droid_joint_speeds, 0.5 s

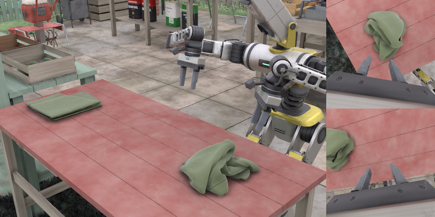R joints 103 45 -74 109 94 -102 65, 437 -169 1027, 25 3 -97, 1 -100 -2, 54. L joints 95 51 -72 97 93 -94 9, 495 223 1004, 24 -18 -95, -61 -80 0, 49. Torso joints 318. Base. Camera 1529 949 1609, -59 -70 -40, -75 66 -3

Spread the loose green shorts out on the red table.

[0.00, 0.00, 0.00, 0.00, 0.00, 0.00, 0.00, 0.51, -0.12, 0.00, 0.03, -0.25, 0.07, 0.06, -0.73, 0.55, 0.000, 0.000, 0.000, 0.000]
